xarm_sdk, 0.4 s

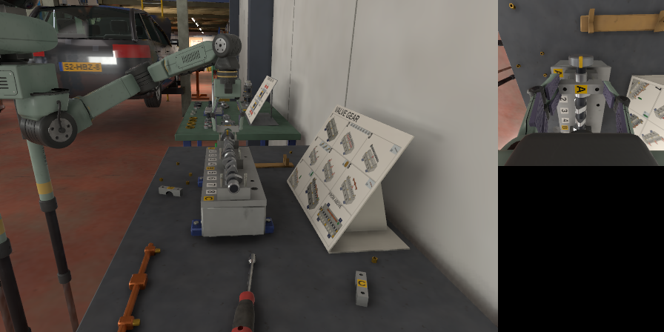R 744 83 189, 0 0 -100, 100 0 0, 71. Base. Camera 716 -985 418, 9 94 -33, 100 -9 2
arm.set_servo_cartesian([744.4, 83.5, 189.2, 179.7, -0.2, 90.3])
arm.set_gripper_position(502)
base.move(0.0, 0.0, 0.0)

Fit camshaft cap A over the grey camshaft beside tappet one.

arm.set_servo_cartesian([744.1, 84.3, 163.1, 179.8, -0.2, 90.3])
arm.set_gripper_position(445)
